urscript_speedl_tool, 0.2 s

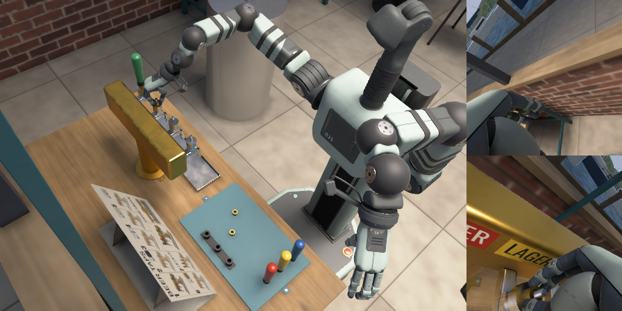R -199 973 910, 0 100 0, -99 0 -10, 12, tips 13 25 105, 20 49 106, 5 51 105, -8 35 50. L 271 695 247, -1 100 -1, 8 1 100, 81, tips 13 10 103, 18 -89 104, 3 -89 105, -11 -90 102. Base. Camera 1237, 5 81 58, 100 -7 0

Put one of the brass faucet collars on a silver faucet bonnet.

speedl(in_tool([0.000, 0.000, 0.000, 0.00, 0.00, 0.00]), a=5) # right
rq_move(255) # right
set_thumb([-0.008, -0.026, 0.007]) # right
set_index([0.003, 0.018, 0.008]) # right
set_middle([0.000, 0.000, 0.000]) # right
set_ring([0.000, 0.000, 0.000]) # right
speedl(in_tool([0.000, 0.000, 0.000, 0.00, 0.00, 0.00]), a=5) # left
rq_move(0) # left
set_thumb([0.000, 0.000, 0.000]) # left
set_index([0.000, 0.000, 0.000]) # left
set_middle([0.000, 0.000, 0.000]) # left
set_ring([0.000, 0.000, 0.000]) # left
set_base([0.000, 0.000, 0.00])
